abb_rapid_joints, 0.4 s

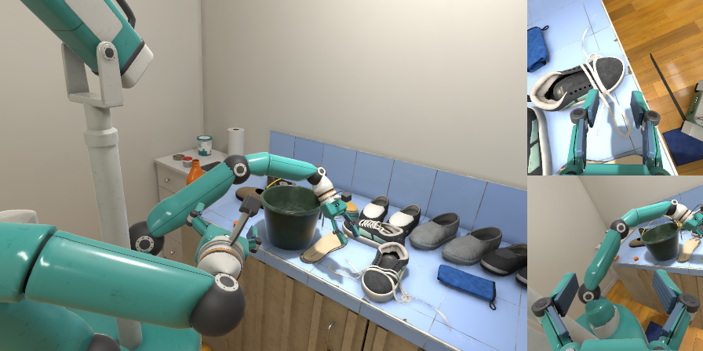R joints 5 -15 128 67 83 93, 292 -78 436, 4 100 -7, 90 -7 -42, 96. L joints 15 47 54 25 60 80, 696 266 173, 43 -54 -73, -89 -40 -23, 44. Torso joints 558. Camera 296 -619 744, 11 92 -37, 99 -10 5
T_ROB_R: MoveAbsJ [5.0,-15.5,127.5,66.7,83.1,93.0], vmax, fine, tool0;
T_ROB_R: g_MoveTo 96.0;
T_ROB_L: MoveAbsJ [15.1,47.1,53.6,24.6,60.0,80.4], vmax, fine, tool0;
T_ROB_L: g_MoveTo 44.1;
Set_torso [558.0];

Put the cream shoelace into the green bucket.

T_ROB_L: MoveAbsJ [14.3,56.7,45.6,31.2,52.1,92.1], vmax, fine, tool0;
